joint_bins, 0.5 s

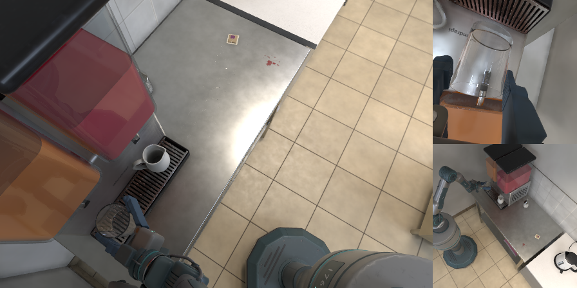R joints -20 43 117 16 -47 -5, 698 190 205, 90 12 -41, -13 99 0, 86. Torso joints 364. Camera 466 51 842, 19 -29 -94, -85 -53 -1

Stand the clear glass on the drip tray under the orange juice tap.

127 131 120 126 133 128 198 128
